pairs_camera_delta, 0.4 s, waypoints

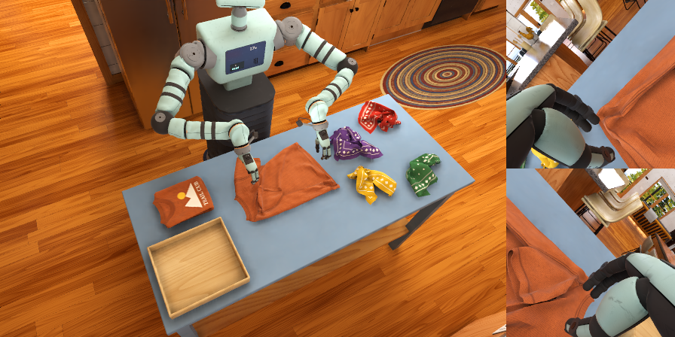R -6 32 1370, 1 63 78, 42 70 -57, 37, tips 13 15 104, 18 64 105, 3 64 105. L 290 -63 1445, 1 63 78, -43 -70 57, 31, tips 13 -18 105, 18 -61 105, 3 -61 105. Base. Camera 2098, 3 -57 -82

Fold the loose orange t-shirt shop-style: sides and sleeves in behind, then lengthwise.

R: position x=-7 y=-6 z=+22 rotation rx=+1.3 ry=+2.4 rz=+4.6 grip=+44 thumb thumb_x=+0 thumb_y=-25 thumb_z=-1 index index_x=+0 index_y=+24 index_z=+0 middle middle_x=+0 middle_y=+26 middle_z=+0 | L: position x=-30 y=-28 z=+36 rotation rx=-0.6 ry=+0.5 rz=+0.0 grip=-6 thumb thumb_x=+0 thumb_y=-2 thumb_z=-1 index index_x=+0 index_y=+2 index_z=+0 middle middle_x=+0 middle_y=+3 middle_z=-1 | base forward=+0 left=+0 turn_left=+0.0
